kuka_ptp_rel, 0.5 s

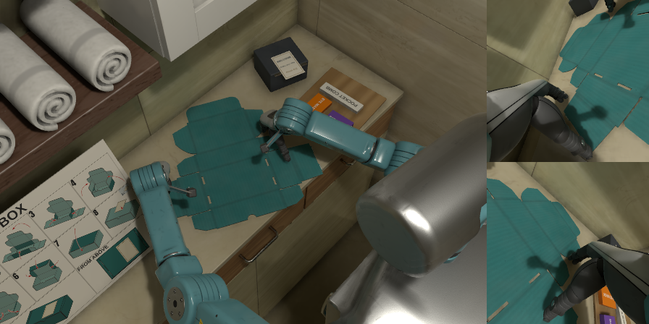R joints 36 13 -28 90 2 -92 40, 544 -206 891, -13 -5 -99, 95 -31 -11, 96, tips 15 -12 123, 21 106 124, 4 106 125. L joints 61 6 -43 47 41 -61 -16, 640 98 891, -3 13 -99, -78 61 10, 96, tips 15 12 123, 21 -104 125, 4 -106 125. Torso joints 362. Base. Camera 30 366 2010, 40 -35 -84, -71 -71 -4

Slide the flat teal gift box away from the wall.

R: PTP_REL {A1 -0.26, A2 -0.07, A3 -0.04, A4 -0.74, A5 -0.18, A6 0.93, A7 0.08}
L: PTP_REL {A1 0.89, A2 -1.63, A3 0.05, A4 -4.01, A5 0.21, A6 1.93, A7 -1.42}
